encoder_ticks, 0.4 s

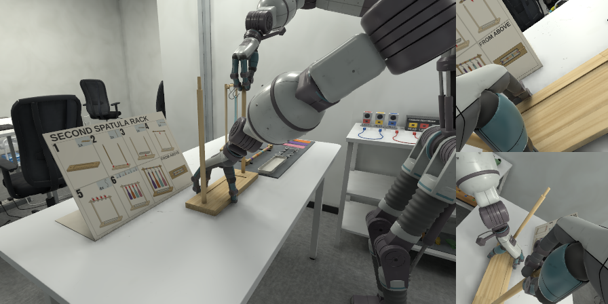R joints 121 22 -119 103 100 -29 9, 632 130 361, -1 1 -100, 38 92 1, 3, tips 22 46 152, 33 64 153, 9 74 155. L joints 75 58 -101 93 35 -29 57, 682 329 20, 1 -1 -100, -97 22 -1, 107, tips 22 6 153, 30 -123 155, 6 -119 155. Torso joints 550. Base. Camera 420 1089 420, 27 -91 -30, -96 -28 -1
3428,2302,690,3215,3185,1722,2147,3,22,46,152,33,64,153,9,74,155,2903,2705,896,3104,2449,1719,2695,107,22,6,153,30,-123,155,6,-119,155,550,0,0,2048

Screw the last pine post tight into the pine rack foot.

3428,2301,690,3213,3185,1720,2147,0,21,52,150,32,63,153,8,64,151,2910,2700,886,3096,2470,1719,2680,93,19,-12,155,30,-118,156,7,-112,155,550,0,0,2048
